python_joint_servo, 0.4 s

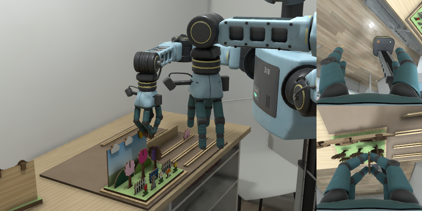R joints 92 45 -89 109 -88 91 18, 444 -151 178, -1 0 -100, -70 -72 0, 0, tips 19 -7 130, 19 6 131, -19 7 131, -19 -7 131. L joints 0 124 20 119 -51 89 -56, 363 305 335, 0 0 -100, 0 -100 0, 112, tips 19 66 131, 19 -66 131, -19 -66 131, -19 66 131. Torso joints 746. Base. Camera 569 1188 676, -11 -95 -30, -99 12 -1
right.servo_j([1.601, 0.791, -1.560, 1.900, -1.535, 1.595, 0.311])
right.gripper.move(0.000)
right.move_thumb(0.019, -0.007, 0.130)
right.move_index(0.019, 0.006, 0.131)
right.move_middle(-0.019, 0.007, 0.131)
right.move_ring(-0.019, -0.007, 0.131)
left.servo_j([-0.001, 2.160, 0.347, 2.071, -0.899, 1.551, -0.970])
left.gripper.move(0.112)
left.move_thumb(0.019, 0.066, 0.131)
left.move_index(0.019, -0.066, 0.131)
left.move_middle(-0.019, -0.066, 0.131)
left.move_ring(-0.019, 0.066, 0.131)
torso.move(0.746)
base.move(0.000, 0.000, 0.000)

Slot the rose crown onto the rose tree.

right.servo_j([1.551, 0.638, -1.585, 1.768, -1.593, 1.539, 0.227])
right.move_thumb(0.019, 0.017, 0.115)
right.move_index(0.019, -0.031, 0.101)
right.move_middle(-0.019, -0.029, 0.102)
right.move_ring(-0.019, 0.031, 0.101)
left.servo_j([0.001, 2.160, 0.348, 2.073, -0.897, 1.552, -0.969])
